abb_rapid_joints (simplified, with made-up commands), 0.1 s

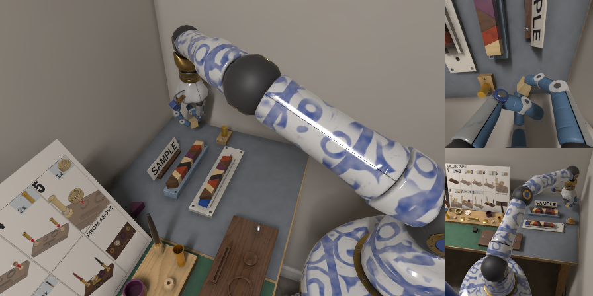R joints 24 68 -54 52 50 78 -15, 505 -437 71, 1 0 -100, 64 -77 1, 31, tips 0 28 102, 18 11 147, -18 11 147. Torso joints 581. Base. Camera 348 259 606, 8 -73 -67, -100 -9 -2
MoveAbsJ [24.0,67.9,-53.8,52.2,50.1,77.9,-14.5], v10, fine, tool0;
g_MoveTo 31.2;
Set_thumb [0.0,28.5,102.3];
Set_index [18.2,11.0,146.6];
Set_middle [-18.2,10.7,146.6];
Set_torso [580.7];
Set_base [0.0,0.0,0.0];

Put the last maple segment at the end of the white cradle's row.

MoveAbsJ [21.5,62.4,-52.5,60.2,46.1,76.0,-39.9], v400, fine, tool0;
g_MoveTo 16.2;
Set_thumb [0.0,28.4,102.3];
Set_index [14.0,10.4,145.7];
Set_middle [-13.7,10.3,145.1];
Set_base [0.0,0.1,0.0];
